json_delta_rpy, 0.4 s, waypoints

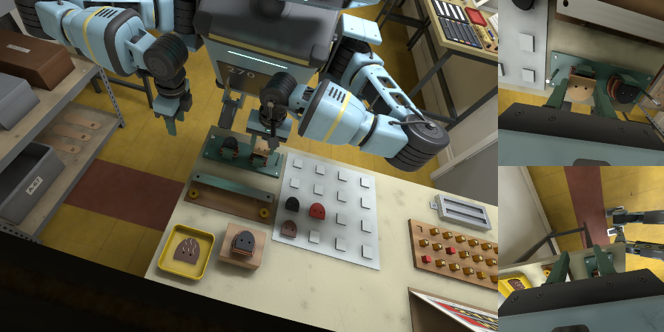R 374 -167 110, 0 0 -100, -100 0 0, 46. L 343 81 75, 0 2 -100, 0 -100 -2, 47. Base. Camera 794 61 650, -55 0 -84, -23 96 15

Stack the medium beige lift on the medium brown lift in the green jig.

{"right": {"position": {"x": 0.0, "y": -0.1, "z": 0.0}}, "left": {"position": {"x": 0.1, "y": -0.1, "z": -4.2}, "rotation": {"roll": 0.0, "pitch": 0.0, "yaw": -0.5}, "grip": 0.36}}
